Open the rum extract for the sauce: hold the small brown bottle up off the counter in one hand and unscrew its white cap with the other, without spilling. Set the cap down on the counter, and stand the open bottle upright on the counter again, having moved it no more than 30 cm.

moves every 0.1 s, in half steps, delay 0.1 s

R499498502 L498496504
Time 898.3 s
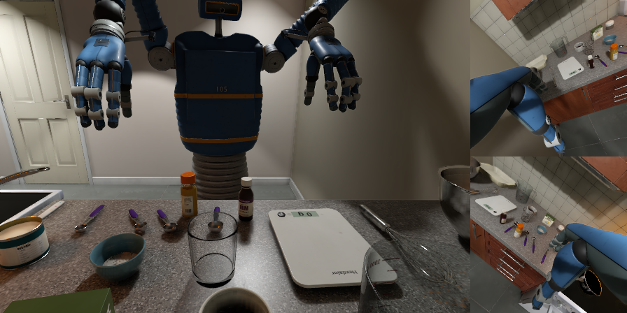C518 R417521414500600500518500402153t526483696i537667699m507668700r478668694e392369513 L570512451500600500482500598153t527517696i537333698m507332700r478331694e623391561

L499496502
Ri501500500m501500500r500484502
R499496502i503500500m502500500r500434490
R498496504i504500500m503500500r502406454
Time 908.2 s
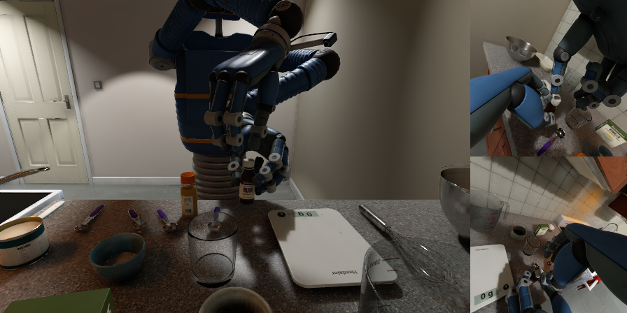C518 R504528371492599492432489427045t527539698i541610699m511610700r482565606e468424486 L507551374469550419406500535026t527453698i542402699m511401699r482432591e581480489

L496492503
L496494503498500499500
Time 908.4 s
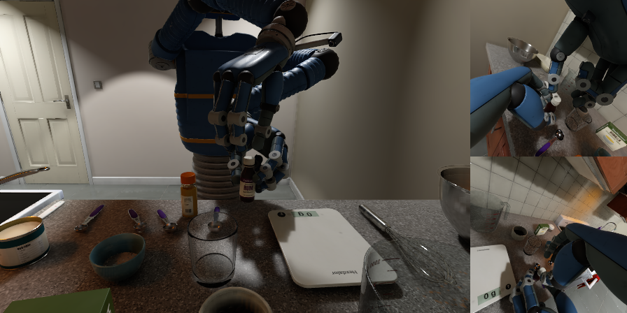C518 R505528371492599493431489428045t527539698i541610699m511610700r482565606e468426485 L507550374471550419406499533026t527453698i542402699m511401699r482432591e580479489

hold
hold
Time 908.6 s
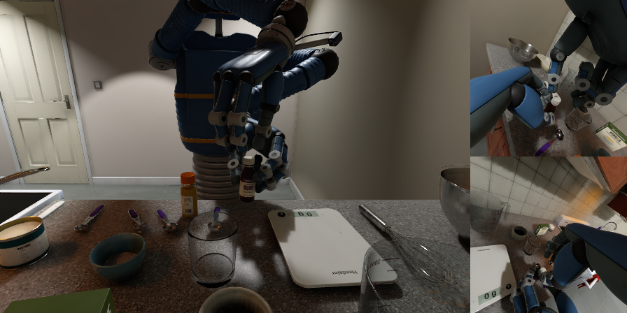C518 R505528371492599493432489428045t527539698i541610699m511610700r482565606e468426485 L507550374471550419406500533026t527453698i542402699m511401699r482432591e580479489

R498508504t500505500i500497501m500495500 L496496503505500496500
R499518506t500506500e494542478 L496496503510500494500
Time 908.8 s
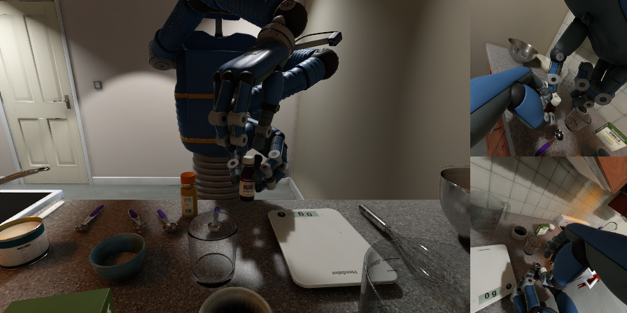C518 R505528371492599493432490428045t527539698i541610699m511610700r482565606e468425485 L507550374471550418406500533026t527453698i542402699m511401699r482432591e580479489

R499532506i500496500m500495500e490550472 L495496502510500494500
R497538505t500505500i500493500m500495500e484554466
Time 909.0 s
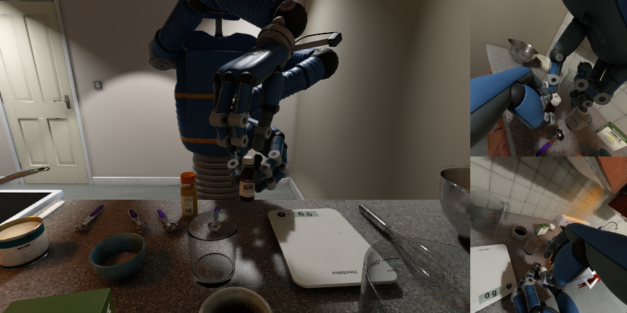C518 R505529371493599493432490428039t527543698i541609700m511607700r482565606e468426485 L507550374472552419406500533026t527453698i542402699m511401699r482432591e579479489

R496536503t500504500i500493500m500495500e484554471
R496528503t500504500m500495500e485550473
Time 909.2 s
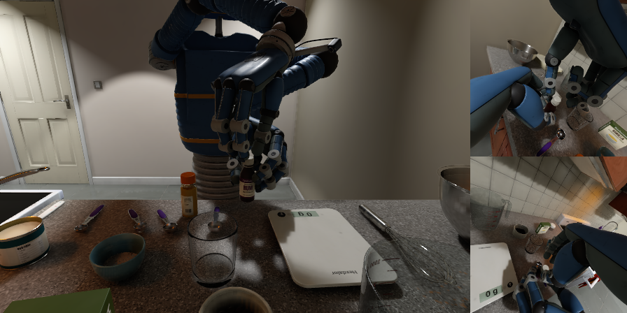C518 R506532372492599493432490428035t527545698i541607700m511605700r482565606e467428483 L507550374472554420406501533026t527453698i542402699m511401699r482432591e579477489

Rt500504500i500493500m500495500e486544476 L499496502
Rt499504500i500493500m500495500
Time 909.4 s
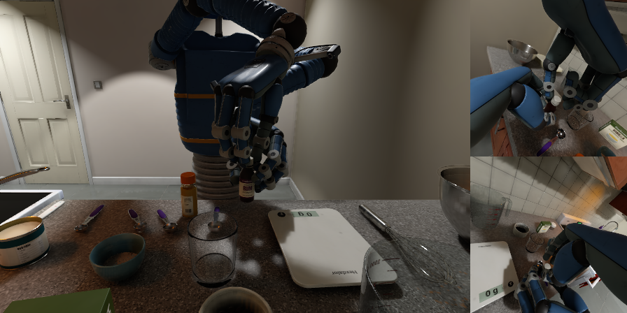C518 R506535371492599493432490428027t527548698i541601700m511601700r482565606e466429482 L507550374473555421406501533026t527453698i542402699m511401699r482432591e579477489

Rt499505500i500493500m500495500e486536479
Rt499500500i500493500m500494500
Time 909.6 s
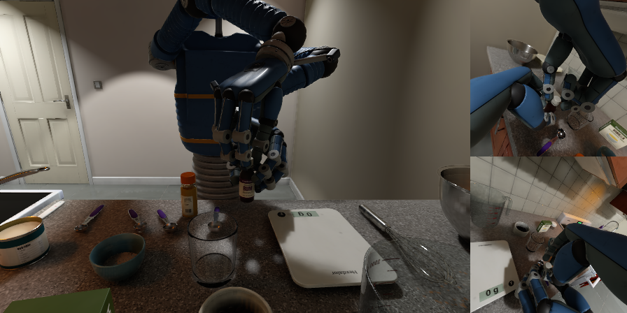C518 R506536372492599493432490428021t527550698i541597700m511598700r482565606e465430481 L507550374473555421406501533026t527453698i542402699m511401699r482432591e579477489

R495498502t500499500i500493500m500494500e485538478
Ri500493499m500494499e486538479
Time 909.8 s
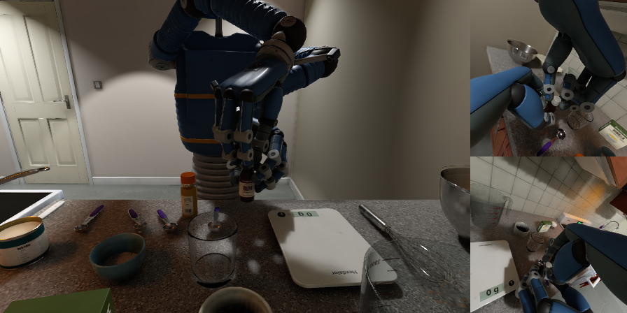C518 R506536372492599493432490428017t526552698i541593700m511595700r482565606e464430480 L507550374473555421406501533026t527453698i542402699m511401699r482432591e579477489

Rm500500499
Rt501516496i499494497m500495497r500500498e489536483
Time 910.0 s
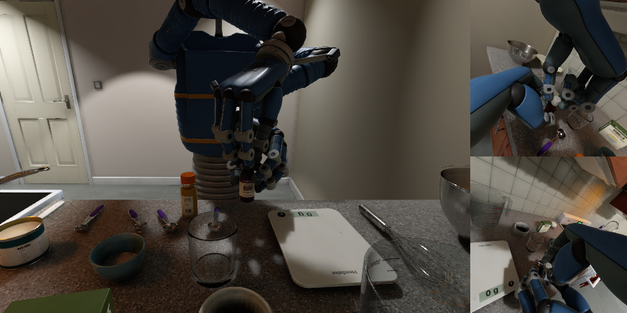C518 R505536371492599493432489428016t526549699i542589701m511592700r482565606e462431479 L507550374473555421406501533026t527453698i542402699m511401699r482432591e579477489

Rt502529491i498490495m499490495r500500495
Rt503530490i498489495m499488495
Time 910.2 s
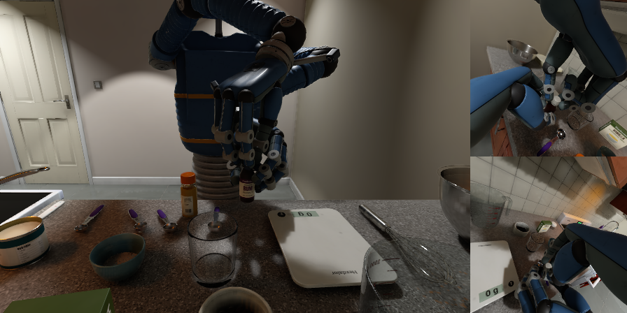C518 R505536371493599493432490428014t526550698i542588700m511592699r482565606e462431478 L507550374473555421406501533026t527453698i542402699m511401699r482432591e579478489

Rt502525492i498489496m499489495r500500495
Rt502525492i497488496m499488495r500500495
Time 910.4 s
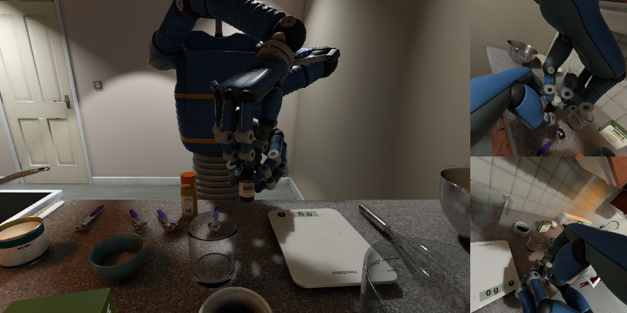C518 R506537371493599493432490428011t527553698i542588699m511592699r482565602e461432478 L507550374473555421406501533026t527454698i542402699m511401699r482432591e579477489

Rt503528491i497487495m499486494
Rt503531489i496485494m499485493r500501496
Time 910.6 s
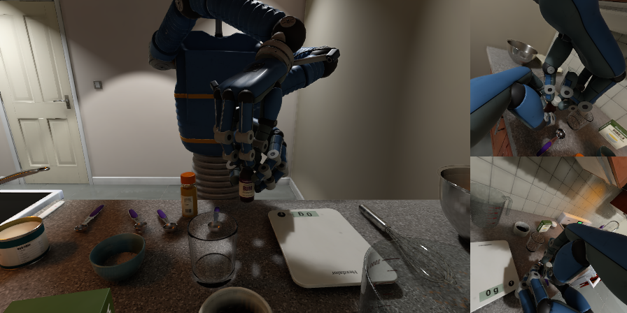C518 R505537371493599493432490428011t527553697i542588699m511592699r482565600e461432478 L507550374473555421406501533026t527454698i542402699m511401699r482432591e579477488

R496496503498496499500t503533488m499485493r500501496
R498496504498482499500i496485494r500501496 L501496503502506501500
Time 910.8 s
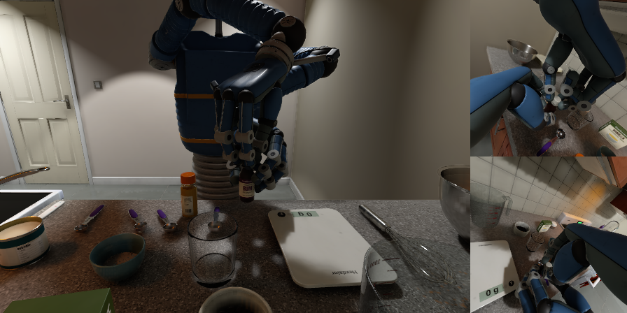C518 R506537371493599493432490428010t527553698i542588699m510591699r482565597e461432478 L507550374473555421406501533026t527454698i542402699m511401699r482432591e579477488

R497496505498462499500r500501496 L502496501502512501500
R495494504500436500500e438436493 L504496502500520500500
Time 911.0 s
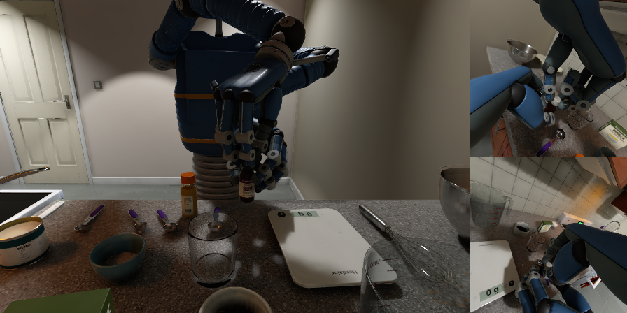C518 R506537371493599493433490426010t527554697i542588699m510591699r482566594e460430478 L507550374472555421406501534026t527454698i542402699m511401699r482432591e579477489

R494494506500414500500r500502497 L504496500500526500500
R493494505500394500500e383420484 L504496500500532500500
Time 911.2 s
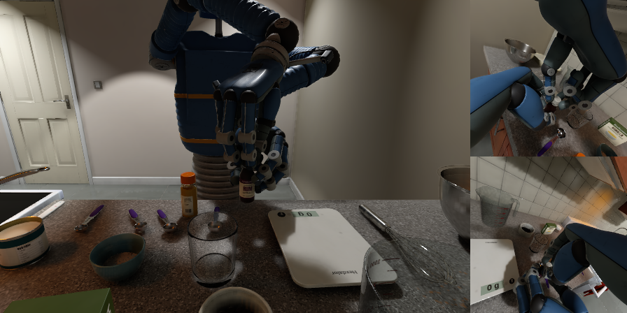C518 R506537371494599492439489421010t527554697i542588699m510591699r482566593e457425478 L507550373470555422407501536026t527454698i542402699m511401699r482432591e581476489

R494494506501382498500e363436475 L507496499500536500500
R493494508501386498500e361462467 L507496499500534500500
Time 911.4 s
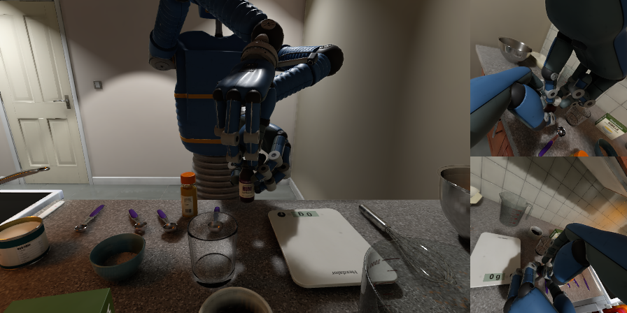C518 R506537371495599490465489407010t526554697i542588699m510591699r482568591e450417478 L507550373464555425410501544026t527454698i542402699m511401699r482432591e585475490

R493494508502398496500e366490461 L506496501499532502500
R495494509502410496500e372516455 L506496501499528502500
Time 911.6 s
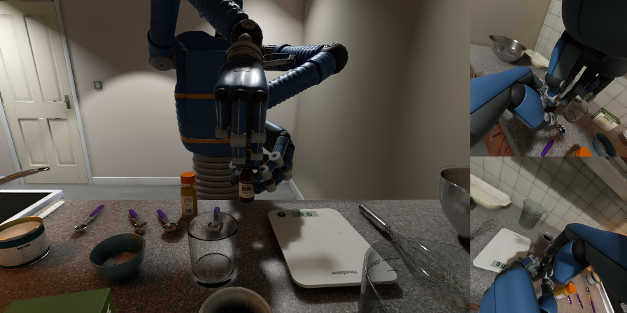C518 R506537371498599490496490401010t526554697i542588699m510591699r482568590e440411477 L507550373457555429415501552026t527454698i542402699m511401699r482432591e590474492

R494494506500422496500e374538451 L506496501499524502500
R497494505499432497500e371562445 L504494500500522500500
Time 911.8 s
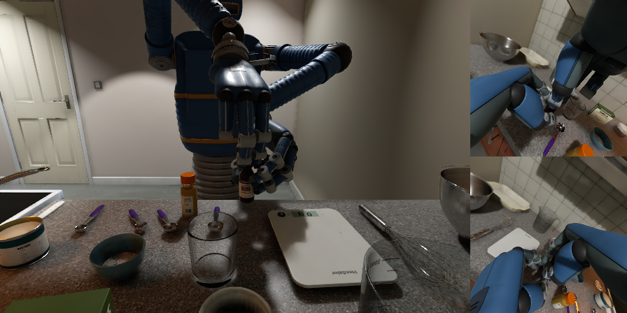C518 R506537372501600490521490403010t527554697i542588699m510591699r482568590e430410475 L507550373452555432419501558026t527454698i542402699m511401699r482432591e594473494

R495494504499440497500 L502496501500518500500
R496496503499446497500 L502496501500516500500
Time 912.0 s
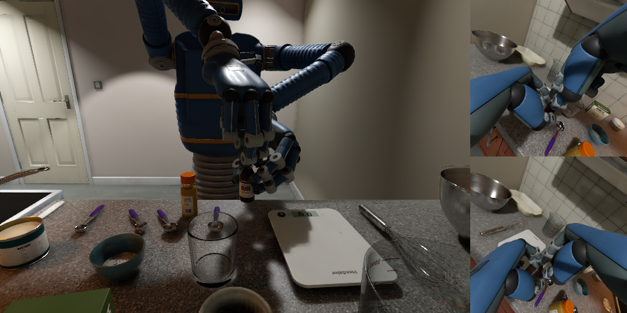C518 R506536372503600491539491408010t527554697i542588699m510591699r482568590e422412472 L507550373447555435422501563026t527454698i542402699m511401699r482432591e597472496

R495494502500448496500 L502496501500516500500
R495496502500448496500 L502496501500516500500
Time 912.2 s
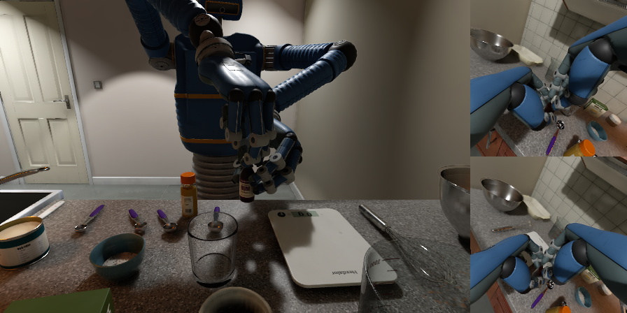C518 R506536372503600491552491415010t526554697i542588699m510591699r482568590e413416468 L507550373445555437425501567026t527453698i542402699m511401699r482432591e599472496

R496494500500448496500 L502496501500516500500
R495494502500446496500 L502496501500516500500
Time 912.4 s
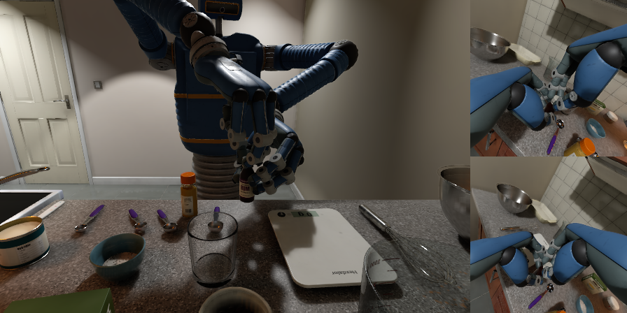C518 R506536372505600492563491423010t526554697i542588699m510591699r482568590e404423465 L507550373442555440428501570026t527453698i542402699m511401699r482432591e601471497

R496494500500446496500 L503496499500516500500
R496494500500446496500 L503496499500516500500
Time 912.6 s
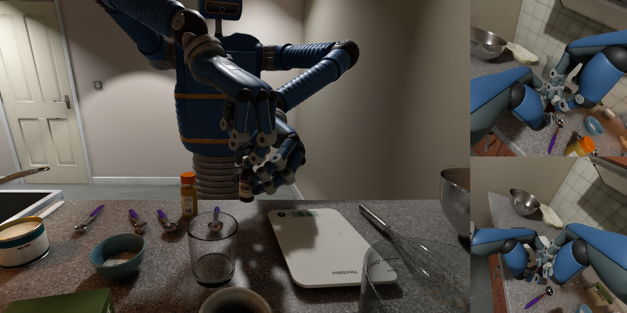C518 R506536372506600493573491432010t526554697i542588699m510591699r482568590e397431462 L507550373440555442431500572026t527453698i542402699m511401699r482432591e602471498

R496494500500444496500 L503496499500518500500
R496496500502440496500 L503496499500518500500
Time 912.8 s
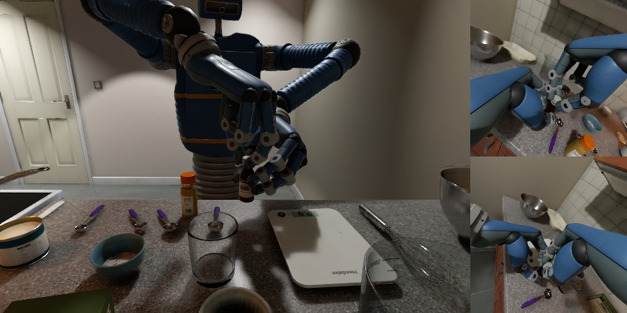C518 R506536372507600494582491443010t526554697i542588699m510591699r482568590e392441460 L507550373437555445434500575026t527453698i542402699m511401699r482432591e604470499

R497496501502436496500 L504496500498518499500
R499496502502450496500 L504496502498514499500
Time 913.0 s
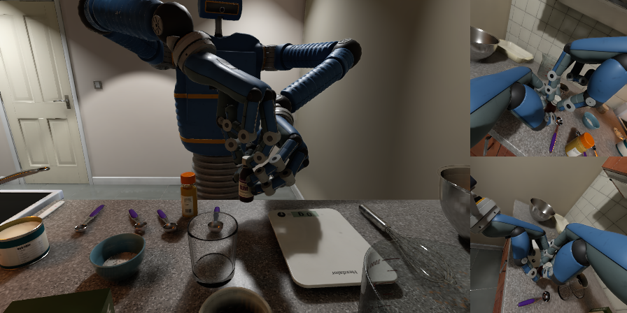C518 R505536372508600495589491456010t526554697i542588699m510591699r482568590e391449458 L507550372435555448438500578026t527453698i542402699m511401699r482432591e605470500

hold
hold
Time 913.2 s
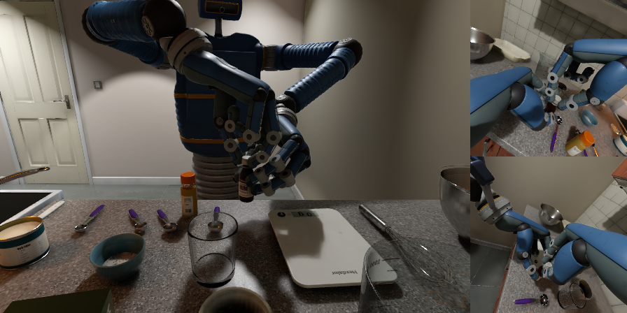C518 R505536371509600497595491471010t526554697i542588699m510591699r482568590e394457457 L508550372432555451442500581026t527453698i542402699m511401699r482432591e606469500

hold
R498494504 L498496504
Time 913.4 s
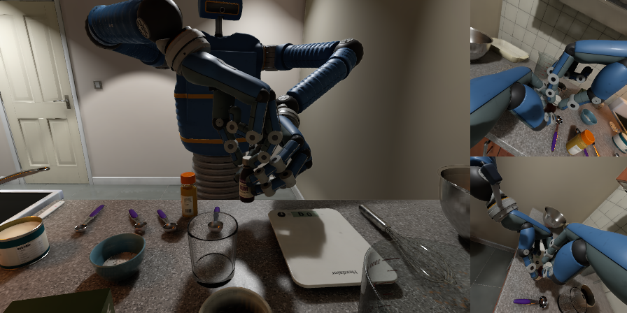C518 R505536371510600498597490476010t526554697i542588699m510591699r482568590e395459457 L508550372432555452443501582026t527453698i542402699m511401699r482432591e607469501

R498496504t502532489r500501500
Rt501526491i497487495m500488494 Lt502468490m499518492
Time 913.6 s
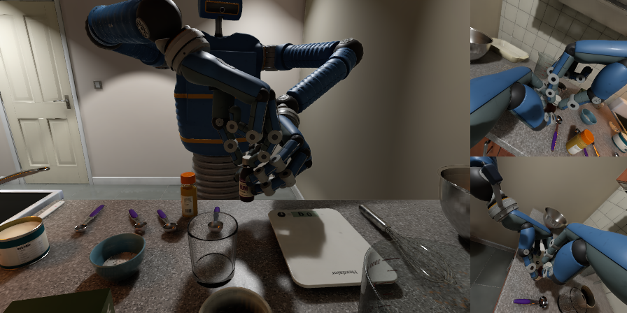C518 R505536372510599498597490477010t526554697i542588699m510591699r482568590e395459457 L508550372432555452443501582026t527453698i542401699m511401699r482432591e607469501

R501496503498502499500t500510497i499495498m500495498
R500494504498506499500t500499500i500501500m500501500r500499500 L500496504
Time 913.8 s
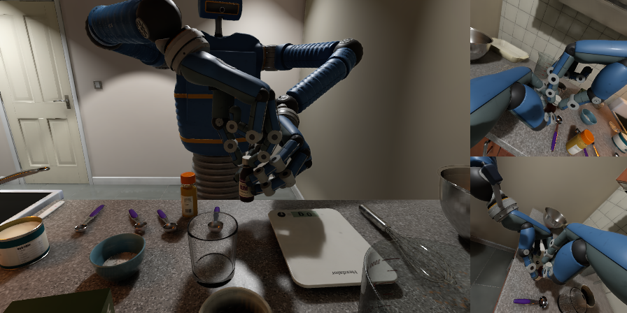C518 R505536372510599498597490477010t526554697i542588699m510592699r482569590e395459457 L508550372432555452443501582026t527453698i542402699m511401699r482432591e607469501

R500492504500508500500t501498500i500502500m500502500e514514499
R500492504500510500500t501497500i500504500m500503500
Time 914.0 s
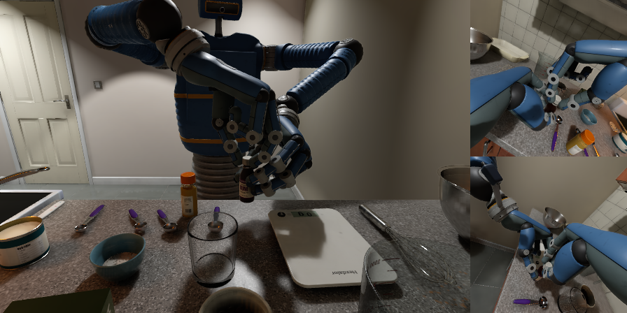C518 R505536372510599498596489476012t526552698i542588699m510592699r482569590e395459457 L508550372432555452443501582026t527453698i542402699m511401699r482432591e607469501

Rt500497500i500504500m500504500
Rt500490500i501518501m500512500r500498506
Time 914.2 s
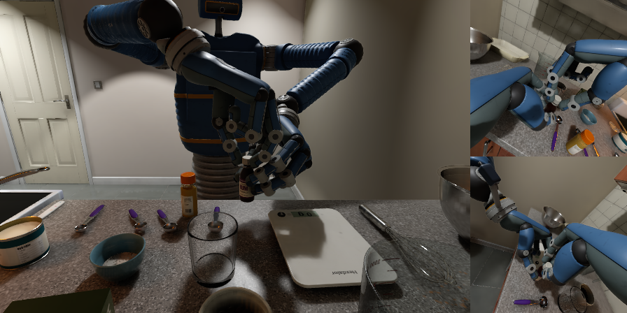C518 R505536372510599498596490473016t527550698i542591699m510594699r482568590e394458457 L508550373432555452443501582026t527453698i542402699m511401699r482432591e607469501

Rt500489500i500515500m501510500r500497510
Rt500494500i500510500m501508500r500498512
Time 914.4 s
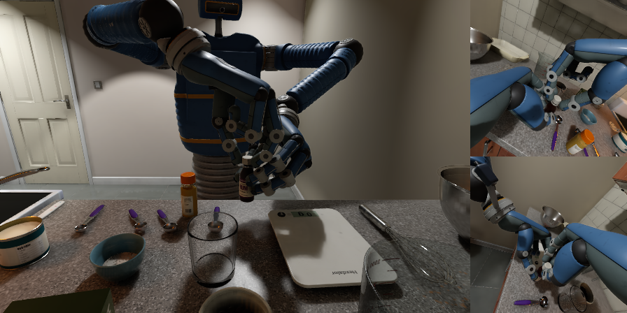C518 R505536372510599497595490472020t527549698i542593699m510596699r482568590e393458457 L508550373432555452443501582026t527453698i542402699m511401699r482432591e607469501

Rt500501500r500499509
Rr500500506
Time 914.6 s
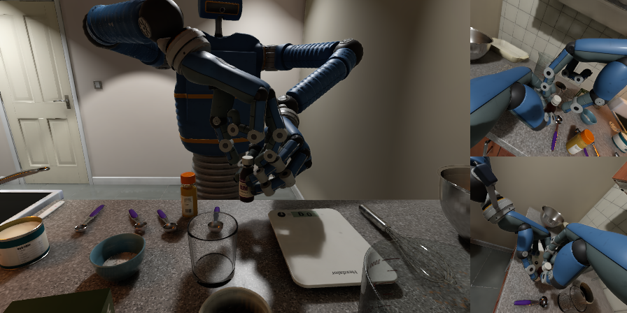C518 R505536372510599497595490472039t526540698i542606700m511605699r482565600e393458457 L508550373432555452443501582026t527453698i542402699m511401699r482432591e607469501

Rr500500504
hold
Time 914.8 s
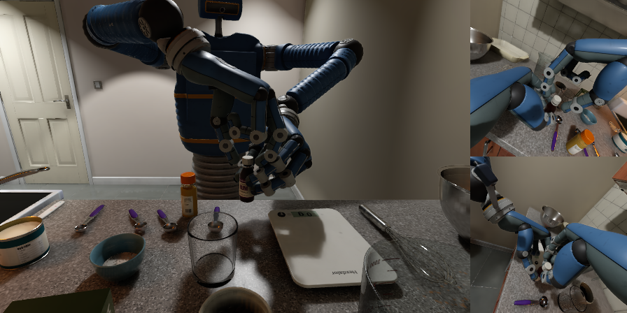C518 R505536372510599497595489472037t527543698i542606700m511606699r482565604e393458457 L508550373432555452443501582026t527453698i542402699m511401699r482432591e607469501

hold
R499496506
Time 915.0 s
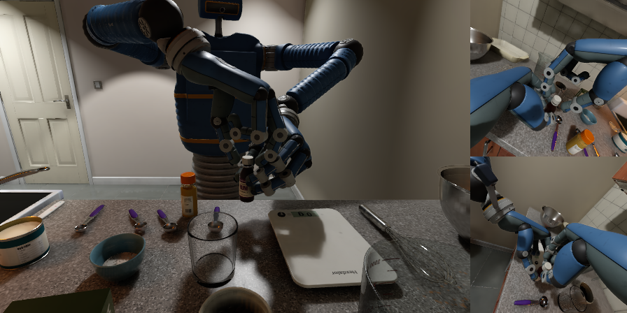C518 R505536372510599497595489472036t527543698i542606700m511606699r482565606e393458457 L508550373432555452443501582026t527453698i542402699m511401699r482432591e607469501

hold
hold
hold
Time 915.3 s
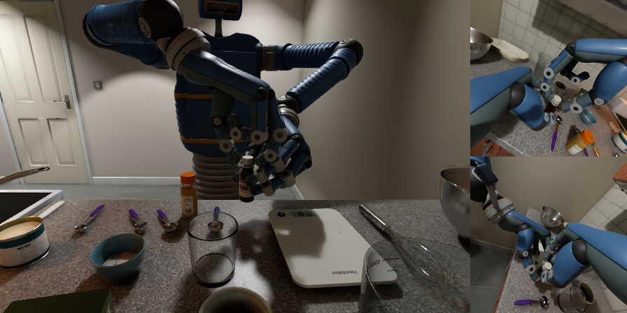C518 R505536372510599497595489472036t527544698i542606700m511606699r482565606e393458457 L508550373432555452443501582026t527453698i542402699m511401699r482432591e607469501

hold
R498488504500520500500 L498496504500494500500
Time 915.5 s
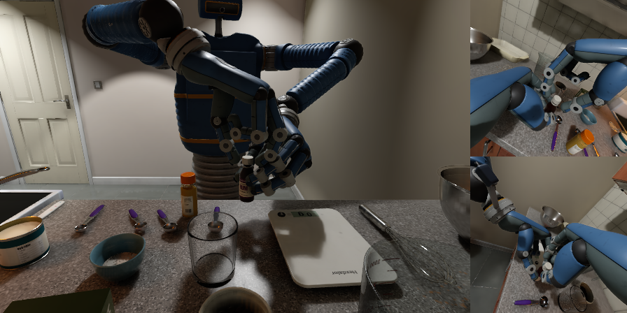C518 R505536372510599497595489472036t527544698i542606700m511606699r482565606e393458457 L508550373432555452443501582026t527453698i542402699m511401699r482432591e607469501

R499480502500542500500 L497496505500488500500
R499478502499558502500 L496496507500484500500
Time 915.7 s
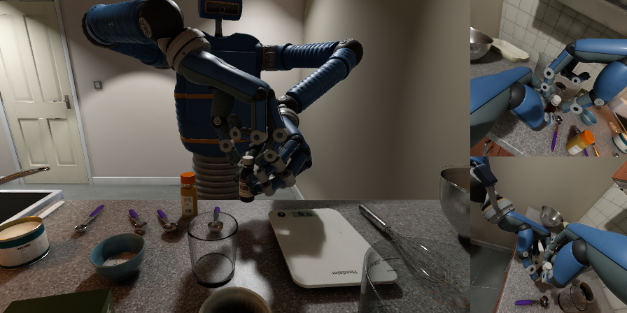C518 R505536372510599497594490468036t527544698i542606700m511606699r482565606e393458457 L508550372432555451442501582026t527453698i542402699m511401699r482432591e607469501

R500480504497560501500 L496496507500482500500
R501486507497558501500 L496496507500482500500
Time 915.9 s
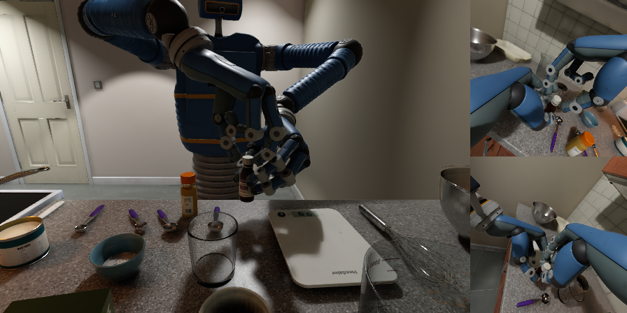C518 R505534371509600496588490453036t527544698i542606700m511606699r482565606e390451458 L507550373434555448438501579026t527453698i542402699m511401699r482432591e606470500

R502492505497556501500 L497498505500482500500
R502494505500556500500e593374530 L497498505500482500500
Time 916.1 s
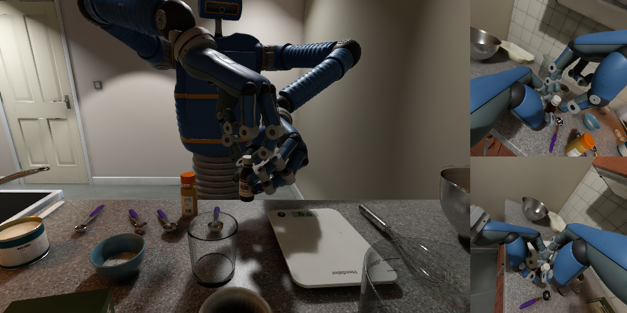C518 R505533372508599494580490440036t527544698i542606700m511606699r482565606e391441460 L507550373437555445435501576026t527453698i542402699m511401699r482432591e604470499

R498494504499556502500 L497498505500482500500
R497492505499556502500 L496496507500484500500
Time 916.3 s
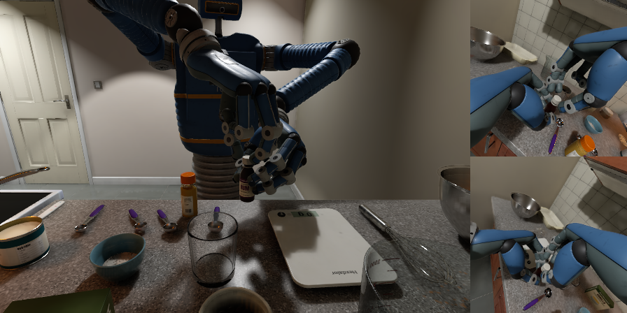C518 R506534372508599494570490429036t527544698i542606700m511606699r482565606e395431462 L508550373440555442431501572026t527453698i542402699m511401699r482432591e603470498

R495490504498556504500 L497496505500484500500
R494490503498556504500e665422557 L497496505500482500500
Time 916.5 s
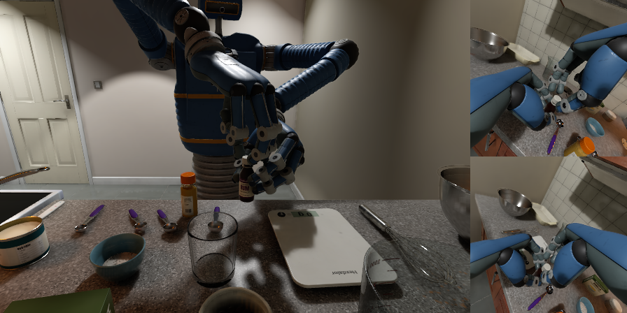C518 R505534372508599493559490420036t527544698i542606700m511606699r482565606e405419466 L507550373442555440428501569026t527453698i542402699m511401699r482432591e601470497

R495492502497558505500e658450553 L495498504500482500500
R496494503497564505500e648474550 L494498506500480500500
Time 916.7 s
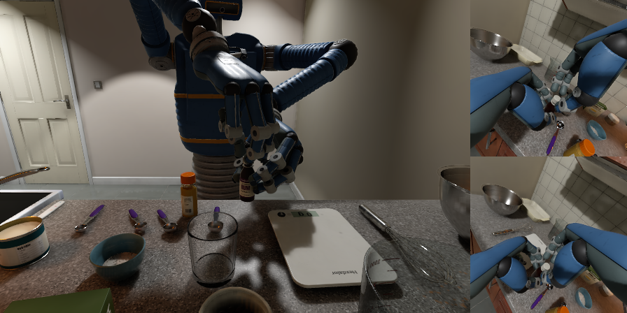C518 R505533372507599492546490412036t527544698i542606700m511606699r482565606e417410472 L507550373445555437425500566026t527453698i542402699m511401699r482432591e599471497

R496496503497570505500 L494498506500478500500
R498496504497576505500 L494498506500476500500
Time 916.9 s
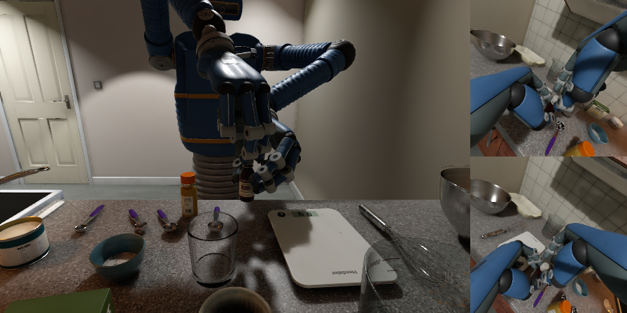C518 R504533372505600492532490406036t527544698i542606700m511606699r482565606e428406477 L507550373448555434422500562026t527453698i542402699m511401699r482432591e597471495

R499498506498590504500 L492498507500472500500
R499500506498606504500e627568515 L492496507499468497500i498516495e436528476
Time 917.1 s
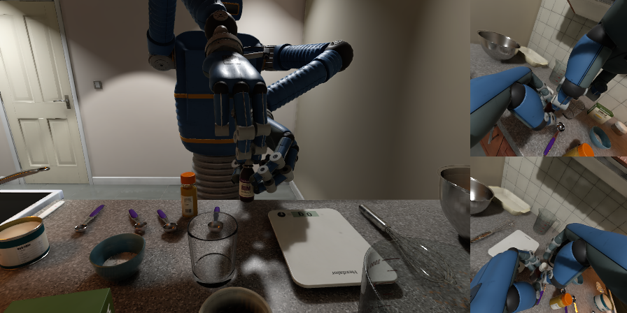C518 R504533371503600491512490401036t527544698i542606700m511606699r482565606e438404481 L507550373452555431418500557026t527453698i542402699m511401699r482432591e594472494

R500504512498614504500 L489496508501466498500
R503508515500614504500e610626487 L489496508501466498500
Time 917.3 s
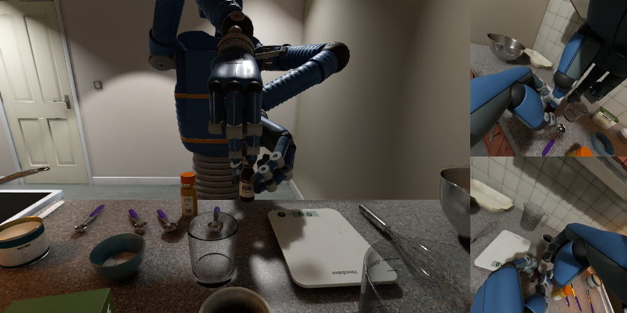C518 R503533371500600490484490402036t527544698i542606700m511606699r482565606e448406484 L507550373458555427413500550026t527453698i542402699m511401699r482432591e591473492

R506508517500598504500e582638472 L487498507500470500500
R506508519501580503500e553640458 L490496506498474499500
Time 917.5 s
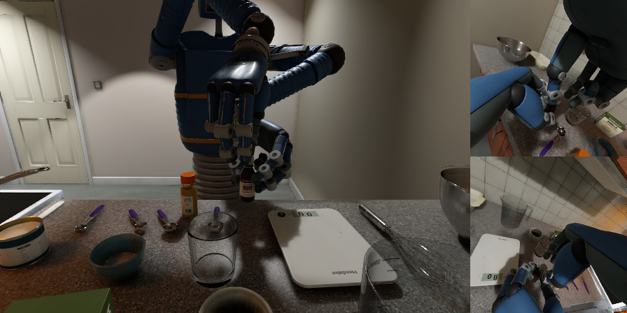C518 R503533371497599490456490411036t527544698i542606700m511606699r482565606e456412485 L507550374465555424409500542026t527453698i542402699m511401699r482432591e586475491

R503508515501552503500e527614463
L495496502498490499500
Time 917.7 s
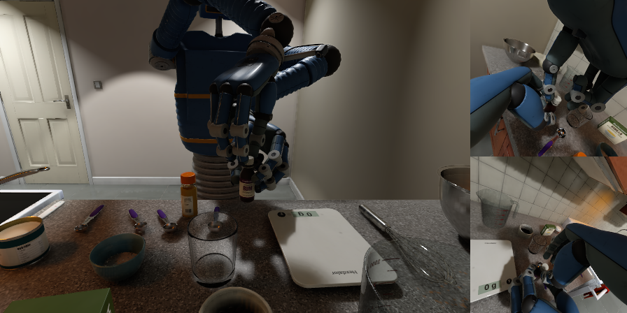C518 R504534372494599491438489422036t527544698i542606700m511606699r482565606e461420483 L507550374470555422407500536026t527453698i542402699m511401699r482432591e581476489

L496496503
R498500508 L496496503
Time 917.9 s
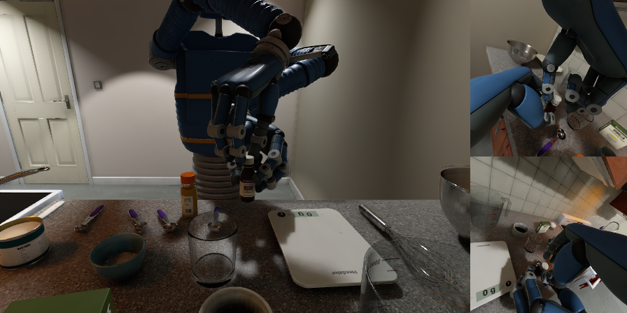C518 R504535373493599492432489427036t527544698i542606700m511606699r482565606e462426481 L507550374473555421406501533026t527453698i542402699m511401699r482432591e579477489

hold
hold
